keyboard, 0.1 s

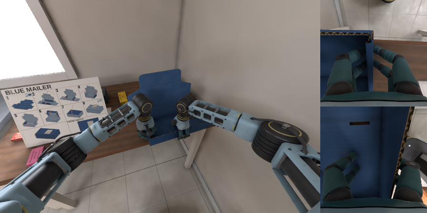R 110 567 407, -1 100 4, 31 4 -95, 60, tips 18 -43 131, 19 33 131, -19 33 131, -19 -42 130. L -72 542 378, 0 100 1, -94 1 -33, 2, tips 19 4 128, 19 -15 129, -19 -15 129, -19 4 128. Base. Head 4 42. Camera 1361, 0 67 74, 100 0 0

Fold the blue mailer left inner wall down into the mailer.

R> x1 L> r3 x2
